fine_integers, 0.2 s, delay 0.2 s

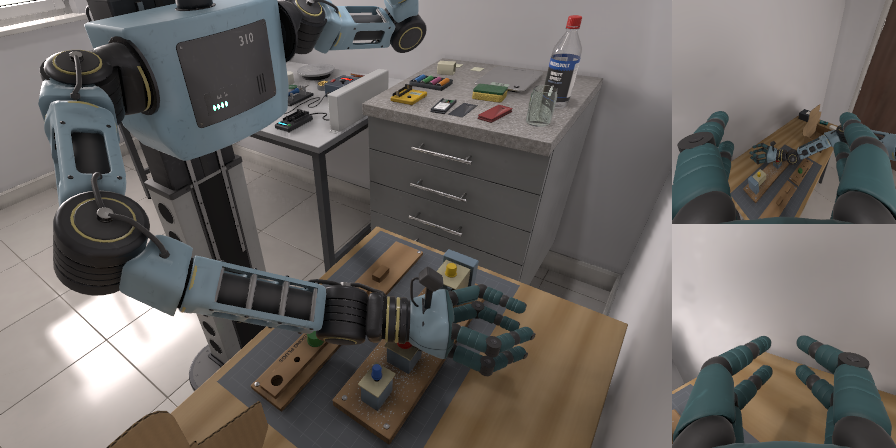R 686 -83 94, 86 50 -3, 50 -86 0, 26, tips 18 -21 131, 19 21 131, -19 21 131, -19 -21 131. L 343 118 514, 60 -79 -9, -80 -61 4, 112, tips 19 66 131, 19 -66 131, -19 -66 131, -19 66 131. Base. Camera 748 -482 534, -53 61 -59, 79 61 -7
68620,-8290,9357,-19605,-5305,-18942,2558,1839,-2078,13125,1857,2101,13124,-1857,2111,13096,-1857,-2115,13096,34294,11829,51396,17598,-8351,15787,11170,1857,6612,13103,1857,-6615,13100,-1857,-6615,13100,-1857,6615,13100,0,0,0

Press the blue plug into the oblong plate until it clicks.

68499,-13870,11165,-19269,-5052,-19352,2586,1839,-2146,13118,1857,2153,13115,-1857,2072,13089,-1857,-2071,13108,34213,11665,51469,17600,-8373,15799,11170,1857,6612,13103,1857,-6616,13100,-1857,-6616,13100,-1857,6616,13100,0,-7,-2
